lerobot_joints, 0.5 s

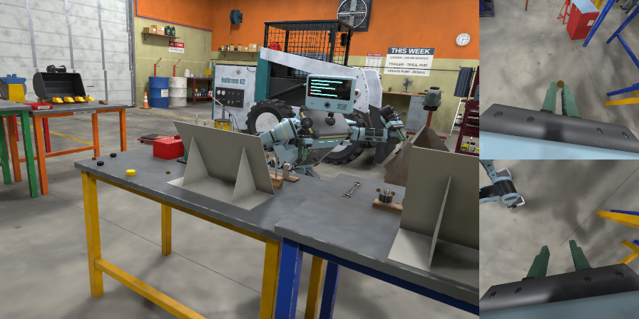R joints 110 78 -34 135 111 -116 -23, 375 -358 787, 1 -1 -100, 99 -14 1, 40. L joints 130 50 -45 122 66 -108 57, 576 261 908, 71 1 -71, 1 -100 0, 11. Torso joints 132. Base. Camera 1778 -1604 1269, -83 49 -27, 49 87 6
{"right_j1.pos": 109.6, "right_j2.pos": 78.4, "right_j3.pos": -33.6, "right_j4.pos": 134.8, "right_j5.pos": 110.6, "right_j6.pos": -116.3, "right_j7.pos": -23.1, "right_grip.pos": 36, "left_j1.pos": 129.6, "left_j2.pos": 49.8, "left_j3.pos": -45.4, "left_j4.pos": 122.4, "left_j5.pos": 66.1, "left_j6.pos": -108.1, "left_j7.pos": 57.1, "left_grip.pos": 10, "t1.pos": 131.8, "forward.pos": 0.0, "left.pos": 0.0, "turn_left.pos": 0.0}

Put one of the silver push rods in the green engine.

{"right_j1.pos": 105.7, "right_j2.pos": 76.8, "right_j3.pos": -35.5, "right_j4.pos": 133.1, "right_j5.pos": 106.9, "right_j6.pos": -115.6, "right_j7.pos": -24.6, "right_grip.pos": 36, "left_j1.pos": 123.7, "left_j2.pos": 48.6, "left_j3.pos": -44.6, "left_j4.pos": 120.5, "left_j5.pos": 62.8, "left_j6.pos": -107.0, "left_j7.pos": 54.9, "left_grip.pos": 0, "t1.pos": 183.7, "forward.pos": 0.2, "left.pos": -0.1, "turn_left.pos": 0.0}
